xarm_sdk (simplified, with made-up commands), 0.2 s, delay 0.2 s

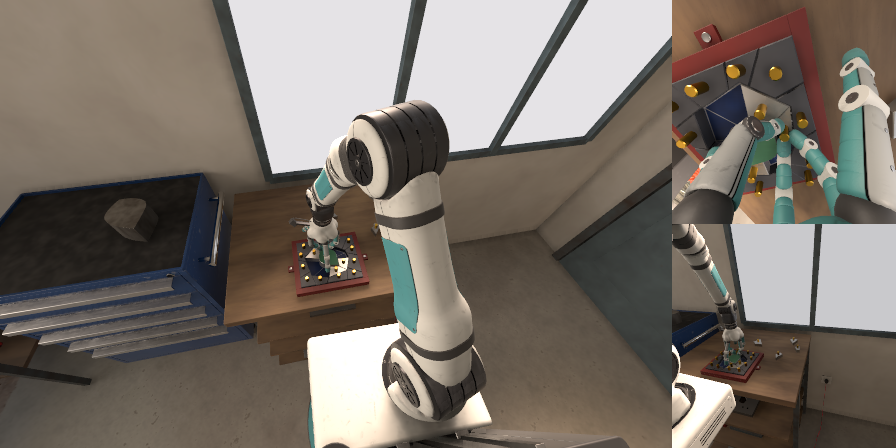R 509 142 50, 1 1 -100, 33 -94 -1, 10, tips 0 -12 147, 96 -32 142, 8 11 147, -8 11 147, -89 -29 145. Base. Camera 17 176 804, 61 -10 -79, -16 -99 0
arm.set_servo_cartesian([508.9, 142.5, 49.6, -179.6, -0.8, 19.3])
arm.set_gripper_position(54)
arm.move_thumb(0.0, -12.4, 147.4)
arm.move_index(96.4, -31.6, 142.1)
arm.move_middle(7.8, 11.1, 147.1)
arm.move_ring(-7.8, 10.6, 147.0)
arm.move_little(-89.1, -28.7, 144.8)
base.move(0.0, 0.0, 0.0)

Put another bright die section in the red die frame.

arm.set_servo_cartesian([508.8, 142.5, 49.4, -179.6, -0.8, 19.3])
arm.set_gripper_position(93)
arm.move_thumb(0.0, -16.3, 146.6)
arm.move_index(97.8, -32.0, 141.2)
arm.move_middle(10.0, 14.3, 146.3)
arm.move_ring(-9.8, 13.8, 145.8)
arm.move_little(-91.2, -29.2, 143.8)
base.move(0.0, 0.1, 0.0)
